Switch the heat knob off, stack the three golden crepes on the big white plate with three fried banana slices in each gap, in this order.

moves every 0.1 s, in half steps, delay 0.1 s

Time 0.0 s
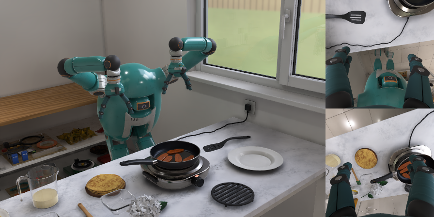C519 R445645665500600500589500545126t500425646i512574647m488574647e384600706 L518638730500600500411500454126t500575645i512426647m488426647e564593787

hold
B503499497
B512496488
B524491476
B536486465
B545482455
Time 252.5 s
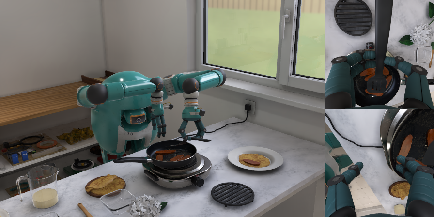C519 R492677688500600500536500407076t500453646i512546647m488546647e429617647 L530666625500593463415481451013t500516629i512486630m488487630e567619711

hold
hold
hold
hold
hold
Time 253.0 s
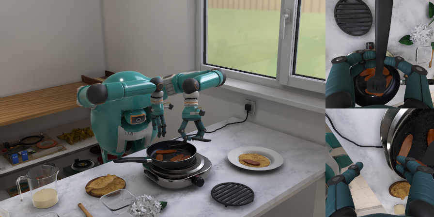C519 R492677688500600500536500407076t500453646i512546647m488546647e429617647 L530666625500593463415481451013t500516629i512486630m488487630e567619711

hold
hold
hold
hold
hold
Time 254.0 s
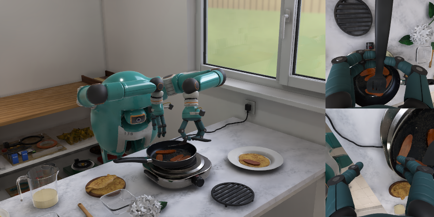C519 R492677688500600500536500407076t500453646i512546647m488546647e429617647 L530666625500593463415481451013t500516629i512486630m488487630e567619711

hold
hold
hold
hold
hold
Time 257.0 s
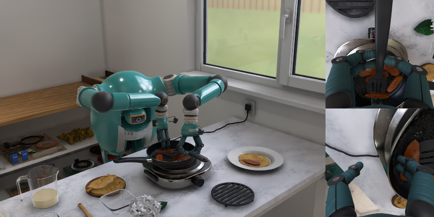C519 R497695686500600500530500405076t500453646i512546647m488546647e434626647 L527687633496597478416484448013t500516629i512486630m488487630e568627710

R506490479 L501508497514500504500
R508484479 L501504491517502507500
R507474483 L501500491519502506500
R503464491 L503498491523500507500
R499458498 L503496491523500507500
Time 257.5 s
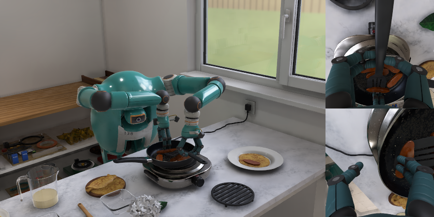C519 R499690681500600500530500405076t500453646i512546647m488546647e433623646 L527688633491599492416488447013t500516629i512486630m488487630e563629704

R496454508 L503492491521500506500
R494450519 L501490491516500503500
R491448530 L501486491509500503500
R491448537 L503484491505500503500
R489450537 L503482491
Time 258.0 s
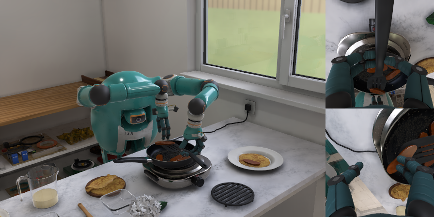C519 R497678685501600500530500405076t500453646i512546647m488546647e432617648 L527686631487599507417493445013t500516629i512486630m488487630e556630699

R490456533 L503486491503500501500
R494472519 L502492493
Re500486506
R500500500
hold
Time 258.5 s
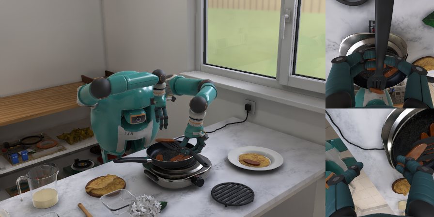C519 R495669692501600500530500405076t500453646i512546647m488546647e432611650 L528683629486599509417493445013t500516629i512486630m488487630e553629697

hold
L500498500
hold
hold
hold
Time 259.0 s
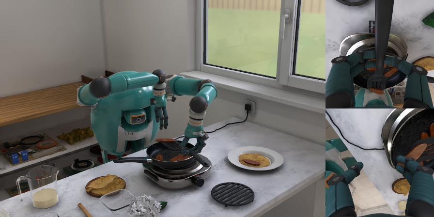C519 R495669692500600500530500405076t500453646i512546647m488546647e432611651 L528683629486599509417493445013t500516629i512486630m488487630e553629697

hold
hold
hold
hold
hold
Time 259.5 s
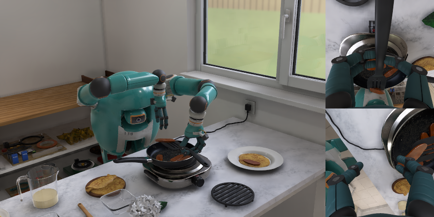C519 R495669692500600500530500405076t500453646i512546647m488546647e432611651 L528683629486599509417493445013t500516629i512486630m488487630e553629697

hold
hold
hold
hold
hold
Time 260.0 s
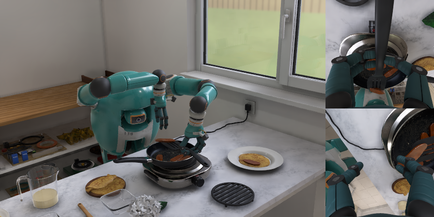C519 R495669692500600500530500405076t500453646i512546647m488546647e432611651 L528683629486599509417493445013t500516629i512486630m488487630e553629697

hold
hold
hold
hold
hold
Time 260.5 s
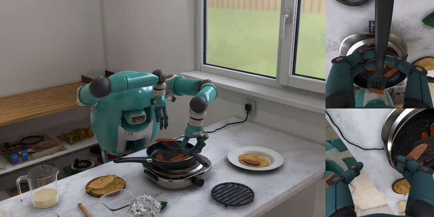C519 R495669692500600500530500405076t500453646i512546647m488546647e432611651 L528683629486599509417493445013t500516629i512486630m488487630e553629697

hold
hold
hold
hold
hold
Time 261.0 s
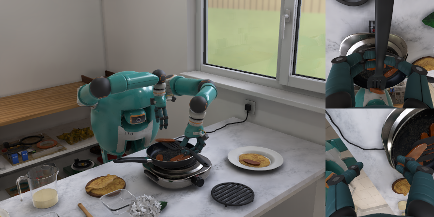C519 R495669692500600500530500405076t500453646i512546647m488546647e432611651 L528683629486599509417493445013t500516629i512486630m488487630e553629697

hold
hold
hold
hold
hold
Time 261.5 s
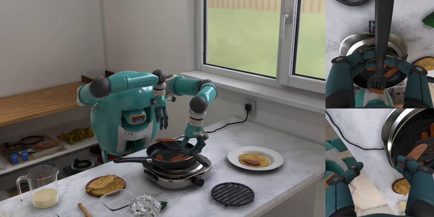C519 R495669692500600500530500405076t500453646i512546647m488546647e432611651 L528683629486599509417493445013t500516629i512486630m488487630e553629697

hold
hold
hold
hold
hold
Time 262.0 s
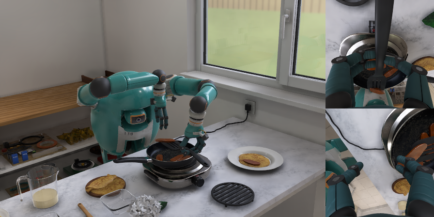C519 R495669692500600500530500405076t500453646i512546647m488546647e432611651 L528683629486599509417493445013t500516629i512486630m488487630e553629697

hold
hold
hold
hold
hold
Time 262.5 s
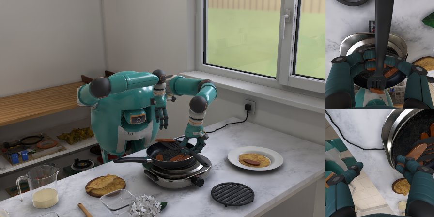C519 R495669692500600500530500405076t500453646i512546647m488546647e432611651 L528683629486599509417493445013t500516629i512486630m488487630e553629697

hold
hold
hold
hold
hold
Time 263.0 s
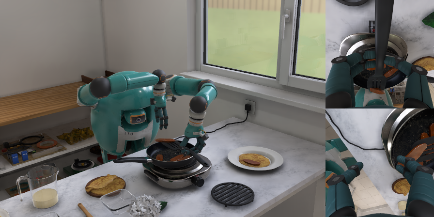C519 R495669692500600500530500405076t500453646i512546647m488546647e432611651 L528683629486599509417493445013t500516629i512486630m488487630e553629697

hold
hold
hold
hold
hold
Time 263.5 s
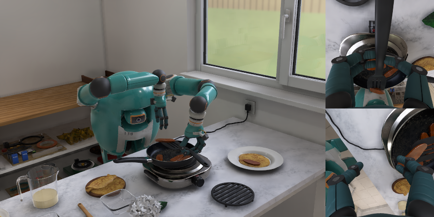C519 R495669692500600500530500405076t500453646i512546647m488546647e432611651 L528683629486599509417493445013t500516629i512486630m488487630e553629697

hold
hold
hold
hold
hold
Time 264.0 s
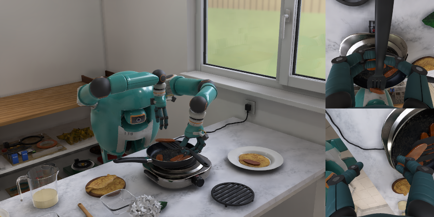C519 R495669692500600500530500405076t500453646i512546647m488546647e432611651 L528683629486599509417493445013t500516629i512486630m488487630e553629697

hold
hold
hold
hold
hold
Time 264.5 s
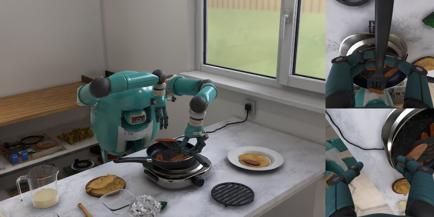C519 R495669692500600500530500405076t500453646i512546647m488546647e432611651 L528683629486599509417493445013t500516629i512486630m488487630e553629697

hold
hold
hold
hold
hold
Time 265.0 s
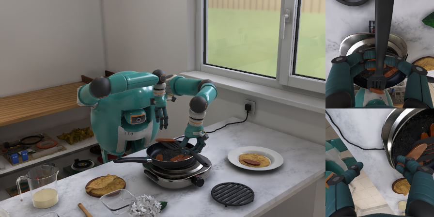C519 R495669692500600500530500405076t500453646i512546647m488546647e432611651 L528683629486599509417493445013t500516629i512486630m488487630e553629697

hold
hold
R490518501
R482536504
R484540501501502502500
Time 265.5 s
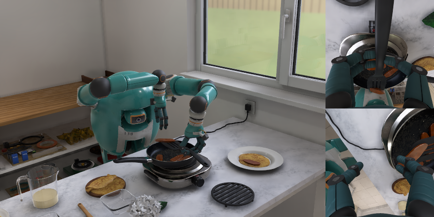C519 R495670692500600500530500405076t500453646i512546647m488546647e432611650 L528683629486599509417493445013t500516629i512486630m488487630e553629697

R490534495
R498526488500500500500
R503516484
R506508479
R509502476
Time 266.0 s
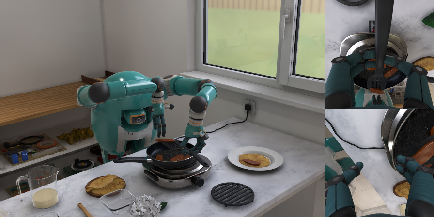C519 R493679689500600500530500405076t500453646i512546647m488546647e430616648 L528683629486599509417493445013t500516629i512486630m488487630e553629697

R508500474
R508498474
R509500476 Lt500485490i500512495
R509500476
R507500475
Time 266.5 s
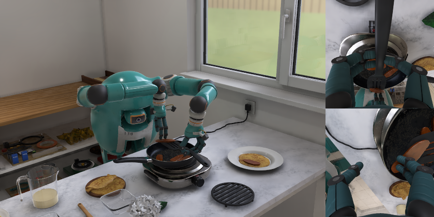C519 R495679682500600500530500405076t500453646i512546647m488546647e429618647 L528683629486599509417493445013t500516629i512486630m488487630e553629697

R507498477
R503492497
R499482515
R497468528
R496460533
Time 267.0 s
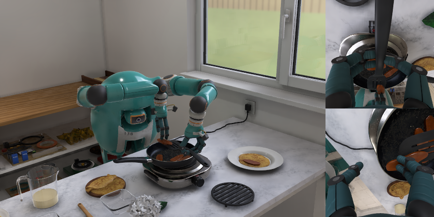C519 R496676681500600500530500405076t500453646i512546647m488546647e429616647 L528683629486599509417493445013t500516629i512486630m488487630e553629697

R494458533e504468513
R495462529e504470513
R497476518
hold
hold
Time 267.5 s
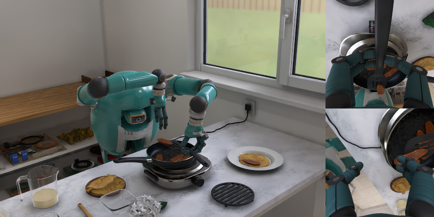C519 R495667688500600500530500405076t500453646i512546647m488546647e430611650 L528683629486599509417493445013t500516629i512486630m488487630e553629697

L500500500
hold
hold
hold
hold
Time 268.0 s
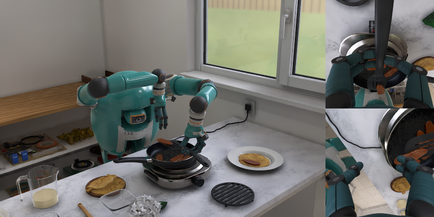C519 R495667688500600500530500405076t500453646i512546647m488546647e430611650 L528683629486599509417493445013t500516629i512486630m488487630e553629697

hold
hold
hold
hold
hold
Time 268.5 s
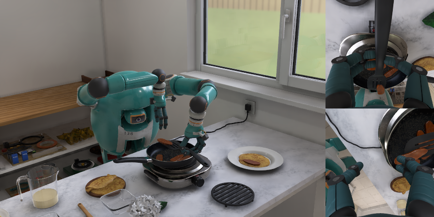C519 R495667688500600500530500405076t500453646i512546647m488546647e430611650 L528683629486599509417493445013t500516629i512486630m488487630e553629697

hold
hold
hold
hold
hold
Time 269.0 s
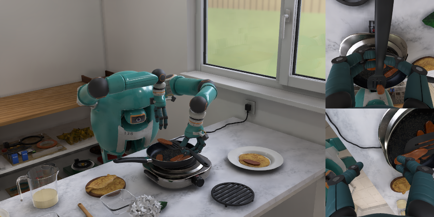C519 R495667688500600500530500405076t500453646i512546647m488546647e430611650 L528683629486599509417493445013t500516629i512486630m488487630e553629697

hold
hold
hold
hold
hold
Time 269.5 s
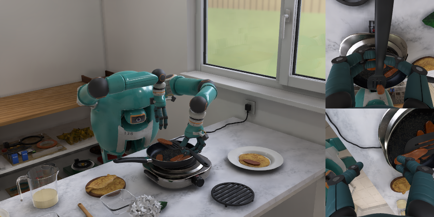C519 R495667688500600500530500405076t500453646i512546647m488546647e430611650 L528683629486599509417493445013t500516629i512486630m488487630e553629697

hold
hold
hold
hold
hold
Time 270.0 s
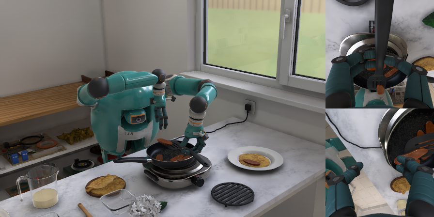C519 R495667688500600500530500405076t500453646i512546647m488546647e430611650 L528683629486599509417493445013t500516629i512486630m488487630e553629697

hold
hold
hold
Lt500485491m500513492
hold
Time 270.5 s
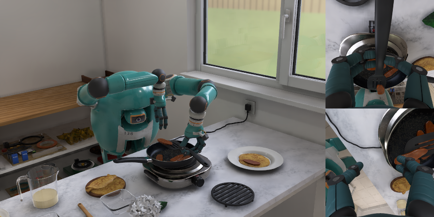C519 R495667688500600500530500405076t500453646i512546647m488546647e430611650 L528683629486599509417493445013t500516629i512486630m488487630e553629697

hold
hold
hold
hold
hold
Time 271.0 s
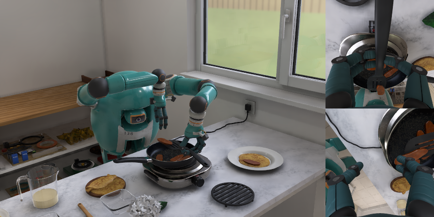C519 R495667688500600500530500405076t500453646i512546647m488546647e430611650 L528683629486599509417493445013t500516629i512486630m488487630e553629697

hold
hold
R475508489
R451518478
R441524473
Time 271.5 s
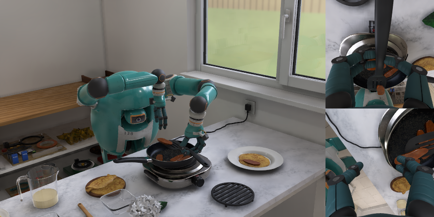C519 R493668687500600500530500405076t500453646i512546647m488546647e429611649 L528683629486599509417493445013t500516629i512486630m488487630e553629697

R446528476
R465536482
R484542490e485514492
R501540496e503512497
R510532499e512514498
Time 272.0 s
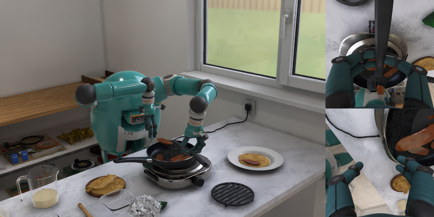C519 R482678682500600500530500405076t500453646i512546647m488546647e418617644 L528683629486599509417493445013t500516629i512486630m488487630e553629697

R520518504e521510501
R526508508e529506505
R530498509e530500507
R530500509
R530498507
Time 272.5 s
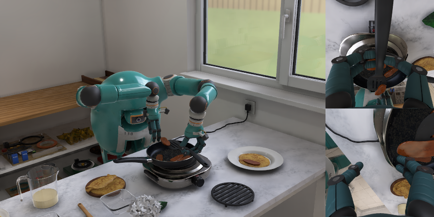C519 R488681683500600500530500405076t500453646i512546647m488546647e425618645 L528683629486599509417493445013t500516629i512486630m488487630e553629697

R530500507
R531500505
R531498505
R530498503
R530498501
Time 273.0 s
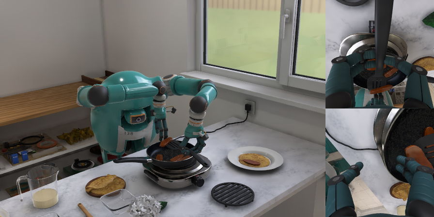C519 R496681685500600500530500405076t500453646i512546647m488546647e432619648 L528683629486599509417493445013t500516629i512486630m488487630e553629697

R529498499
R530496496
R529496493
R526496489
R520496485
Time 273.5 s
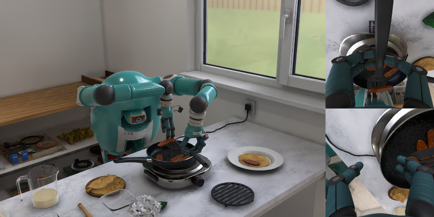C519 R504680684500600500530500405076t500453646i512546647m488546647e437619650 L528683629486599509417493445013t500516629i512486630m488487630e553629697

R513496483
R503490497
R492482515
R481466527
R474456531
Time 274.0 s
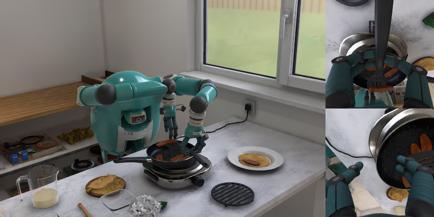C519 R506677683500600500530500405076t500453646i512546647m488546647e438618650 L528683629486599509417493445013t500516629i512486630m488487630e553629697

R473452532
R476460529e488466508
R487476517e492474507
R495492504e499494503
hold
